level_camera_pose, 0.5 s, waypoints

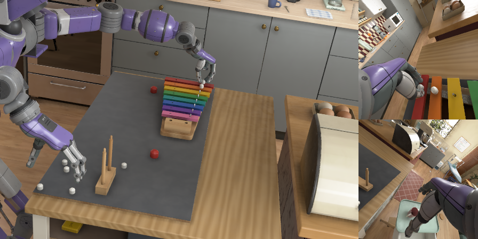R -202 670 951, 0 100 0, 99 0 -14, 96, tips 15 -12 123, 21 106 124, 4 106 125, -13 107 122. L 195 814 1864, 0 100 0, -88 0 -47, 17, tips 15 -31 124, 24 -63 126, 7 -63 126, -10 -40 64. Base. Camera 1767, 6 48 88, 99 -12 0
R449668488500600500599500486096t500500500i500500500m500500500r500500500 L549704716500600500412500453017t500500500i500500500m500500500r500500500 B500500500

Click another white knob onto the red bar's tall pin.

L548701716500600500411500454000t500492500i500510499m500508500r500500502
